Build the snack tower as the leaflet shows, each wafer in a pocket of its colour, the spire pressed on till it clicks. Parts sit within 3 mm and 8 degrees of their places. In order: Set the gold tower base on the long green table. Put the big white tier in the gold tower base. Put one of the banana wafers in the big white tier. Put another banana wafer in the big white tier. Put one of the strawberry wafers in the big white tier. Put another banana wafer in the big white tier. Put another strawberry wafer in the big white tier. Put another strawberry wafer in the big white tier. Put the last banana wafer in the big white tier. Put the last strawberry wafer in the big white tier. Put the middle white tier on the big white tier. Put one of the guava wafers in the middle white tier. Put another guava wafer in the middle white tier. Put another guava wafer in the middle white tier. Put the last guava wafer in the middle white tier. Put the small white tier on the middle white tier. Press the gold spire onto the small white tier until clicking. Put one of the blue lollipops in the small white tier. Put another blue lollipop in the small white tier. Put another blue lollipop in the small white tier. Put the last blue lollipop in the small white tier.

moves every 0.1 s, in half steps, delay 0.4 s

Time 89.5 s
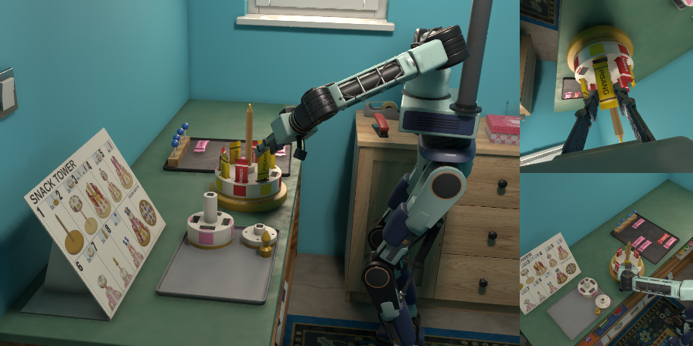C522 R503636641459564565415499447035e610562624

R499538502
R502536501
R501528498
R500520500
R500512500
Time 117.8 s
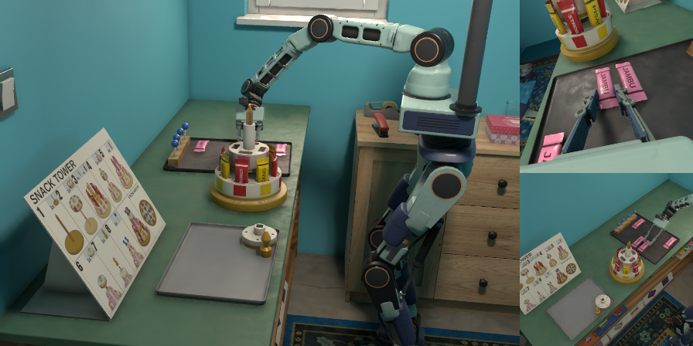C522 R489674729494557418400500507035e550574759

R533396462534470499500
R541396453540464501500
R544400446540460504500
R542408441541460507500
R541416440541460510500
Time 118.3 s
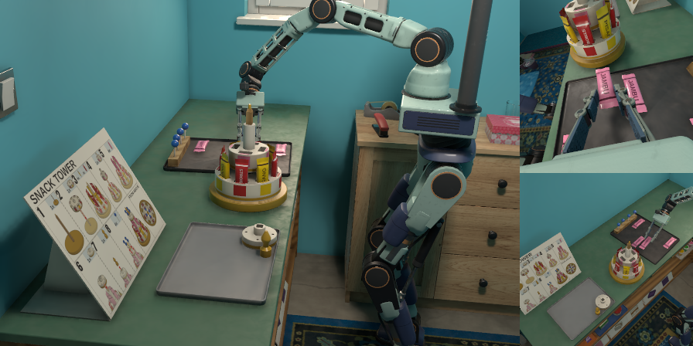C522 R492656724503570428400499494035e551549751

R537420438543458514500
R533424434543458517500
R528428430542458521500
R522434425538458526500
R517440419539454531500
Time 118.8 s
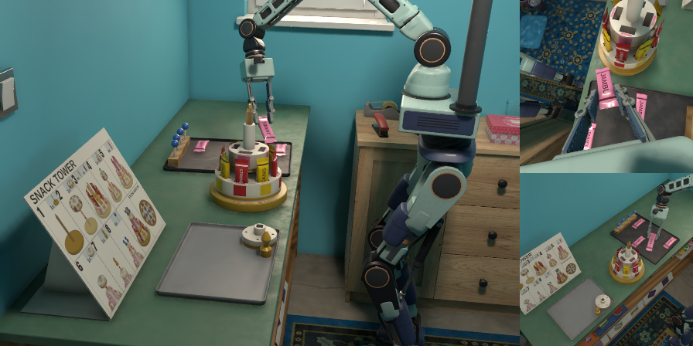C522 R503632709515592464409499458035e563515722

R511446414538454536500
R501454400536452542500
R491464390534448548500
R481484384528448551500
R475506385522452549500
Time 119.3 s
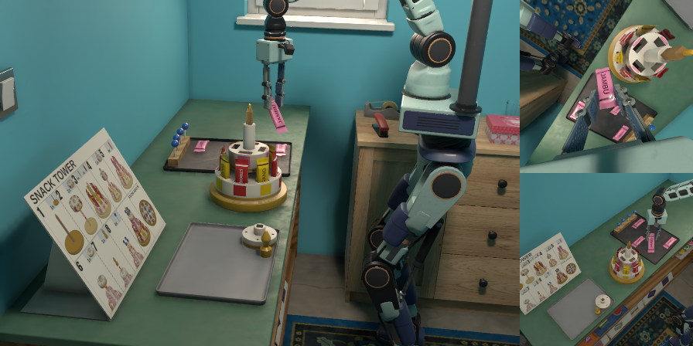C522 R509614688494600505435500424035e586498700

R481532418514466537500
R491546460505478522500
R496534489500490510500
hold
hold
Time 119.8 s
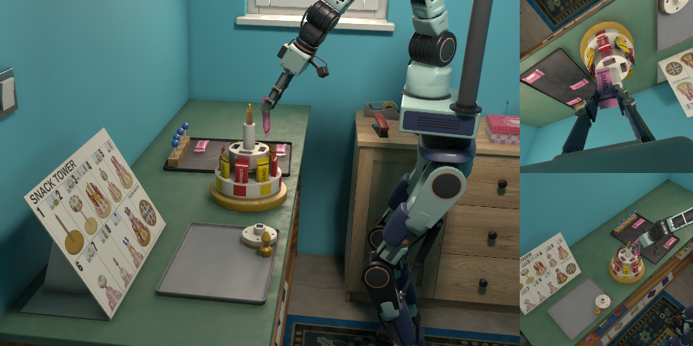C522 R504612659448584516473501404035e597497684

hold
hold
hold
R499506502
R499512502501500498500
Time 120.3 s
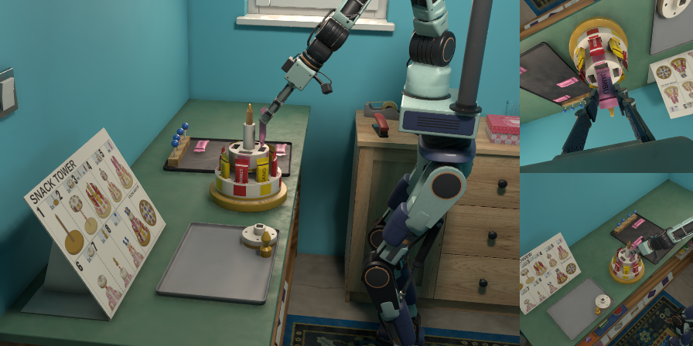C522 R504617657444582513477500403035e597498681

R500516500
R500520500
R502528501
R502536501
R500538500
R500534500
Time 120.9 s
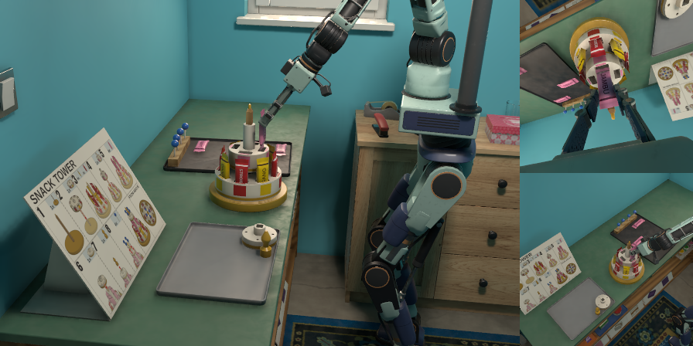C522 R504619658445582514477501403035e595499679

R500526500
R500518500
R501512498
R500506500
hold
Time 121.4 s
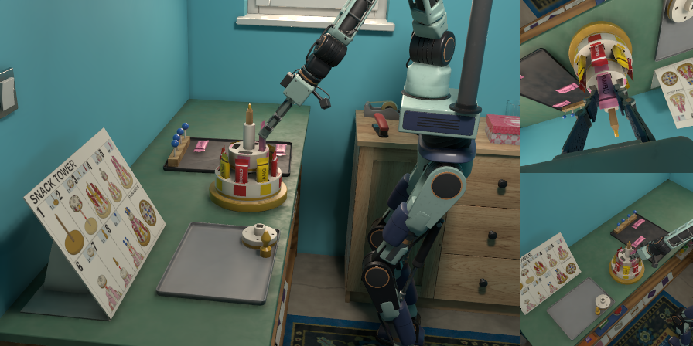C522 R504629658445582514477501403035e593504672

hold
R499502502500500500510
hold
hold
R500500500
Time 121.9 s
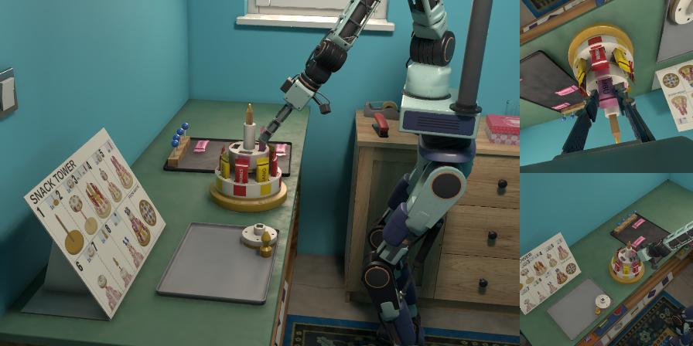C522 R504631658444582514477501403035e593505670

R510488498
R523466493
R535452498498504496500
R544448510497512487500
R545468539493524474500
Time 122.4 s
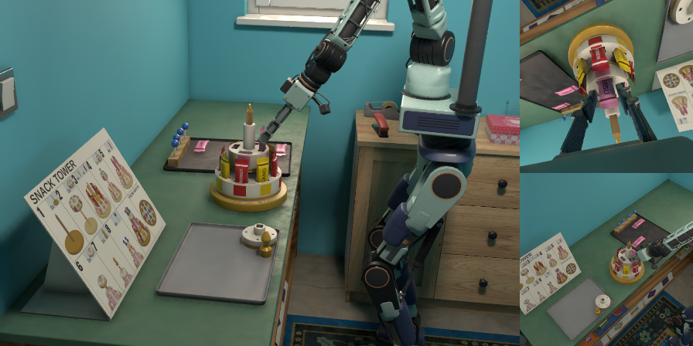C522 R504630658444582514477501403045e593504671

R547504579486538457500
R537534604476548450500
R521550607470552448500
R506556600466550452500
R494556593463550457500
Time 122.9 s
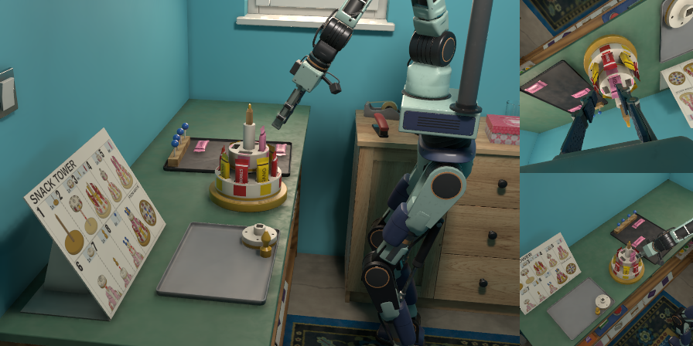C522 R516622666463591517460501408045e596496687

R485554586461548463500
R478552578458544469500
R472550573457542473500
R467550573458544476500
R460552568458542482500e446588621
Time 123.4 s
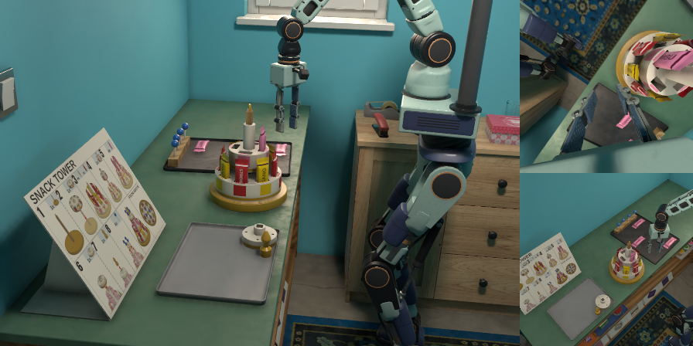C522 R518636692507599491423500437045e574504707

R455554569456542485500e456600624
R449552569455542489500e469612619
R442554569455542492500
R442554566457540496500
R448546555462536500500
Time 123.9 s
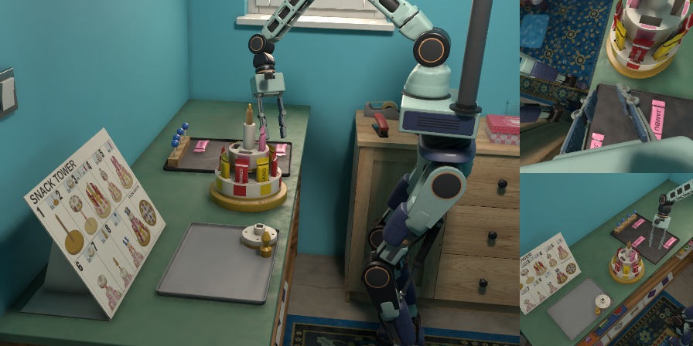C522 R508650711516584448404500472045e557527738

R463532537473526501500
R483516515489514501500
hold
R501500498
hold
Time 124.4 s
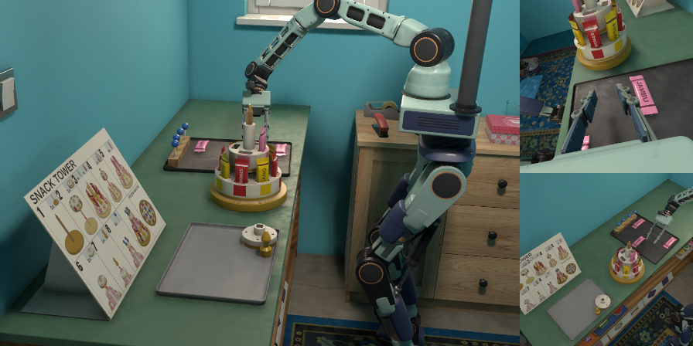C522 R494662727496558419400501505045e555559762

B504501500
B517502500
B532504500
B540505500
B538505500
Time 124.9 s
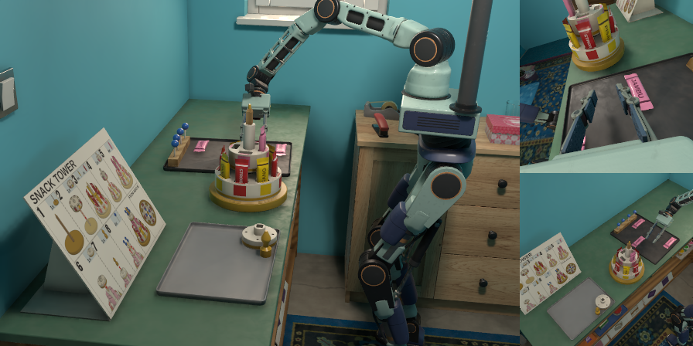C522 R493662727494557418400500507045e555559763

B527503500
B511501500
hold
hold
hold
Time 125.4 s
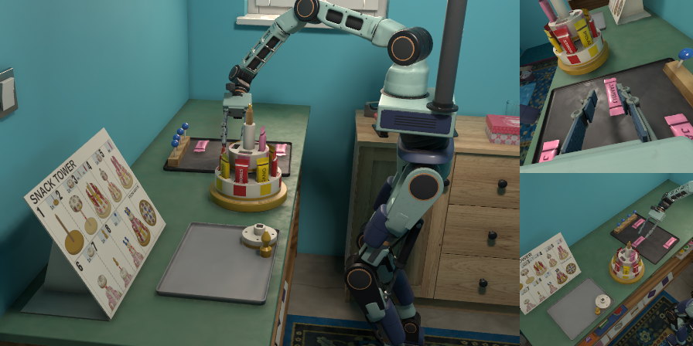C522 R475663729495558418400500507045e537559765

hold
hold
R497530500500500500497
R496560502
R497560500
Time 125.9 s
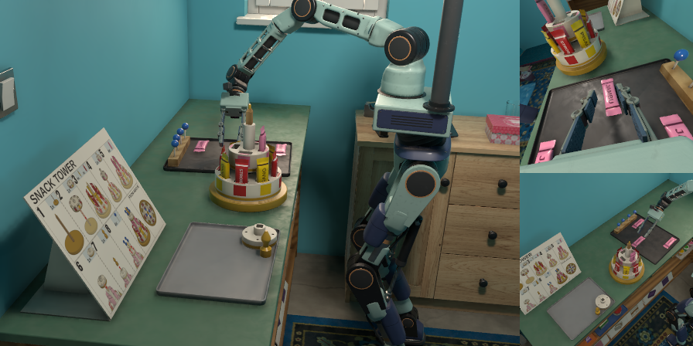C522 R475662729494558418400500507045e537559765

R500540500
R500520500
hold
hold
R500500500500500500489
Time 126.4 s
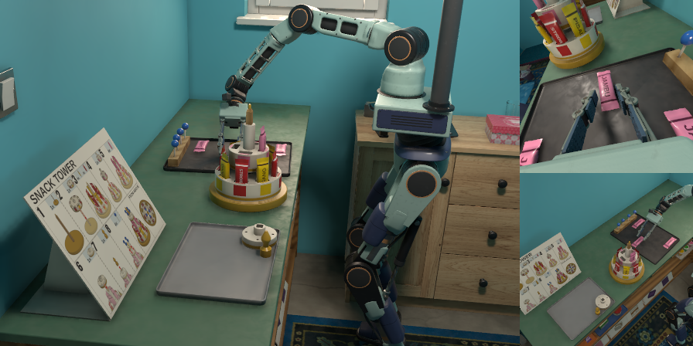C522 R475673730495557418400501507042e535569765

hold
hold
hold
hold
hold
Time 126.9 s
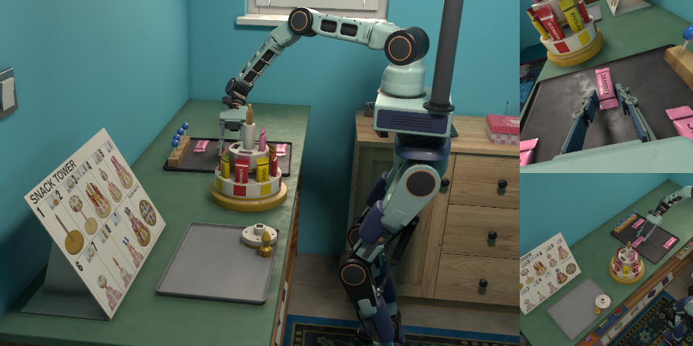C522 R475674730495557418400500507036e535570765

R500468497503500500500
R498436490508502499500
R489412466521502499500
R482404439528502497500
R478404423534502496500
R478412416535502495500
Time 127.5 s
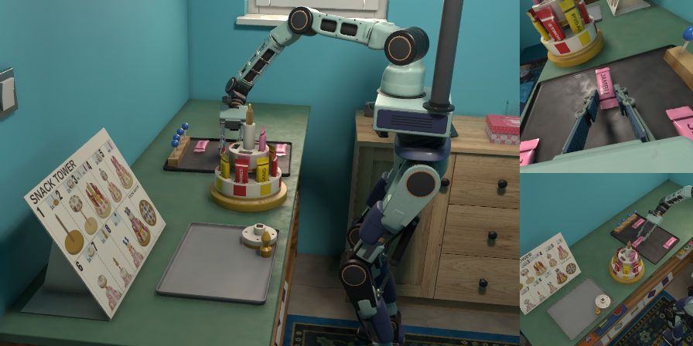C522 R474670729494559419400500508035e535561764

R478418413537502496500
R481422412538504495500
R484428415538504495500
R486430412539504496500
R491434413541504494500
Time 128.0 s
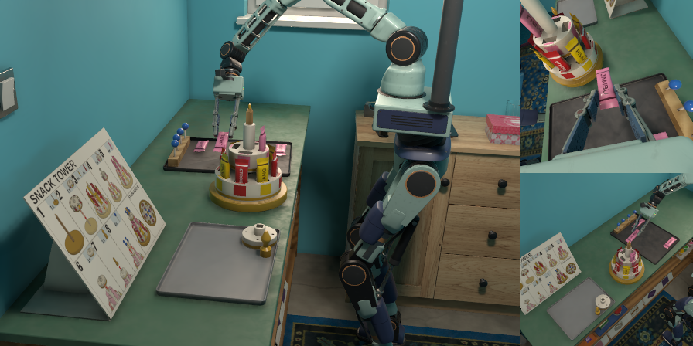C522 R469645711494580440401500511035e538527738

R495438414543504494500
R504442413545504492500
R510444411546504491500
R519452410548506492500
R527458409548506492500
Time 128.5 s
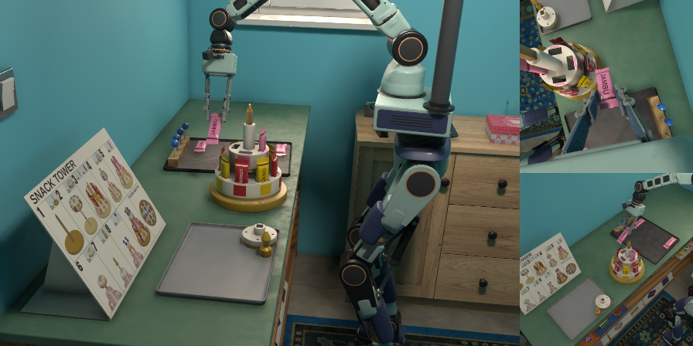C522 R465625687496597474401500514035e545514705

R541466407547504489500
R553476406548504488500
R566498415550506489500
R578518429547506489500
R562540471534504489500
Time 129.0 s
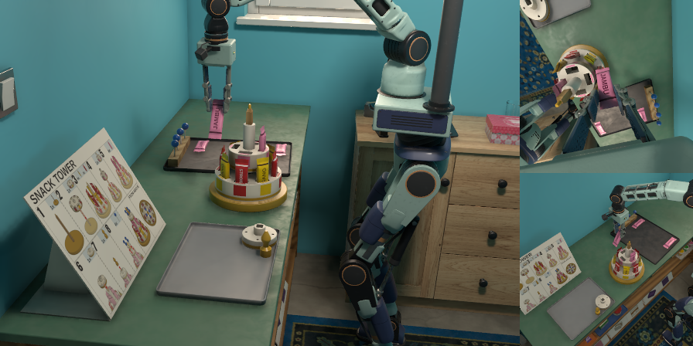C522 R470611663503598518402499519035e548522675

R538552510522502492500
R515538523509502495500
R505514509
hold
R500502500
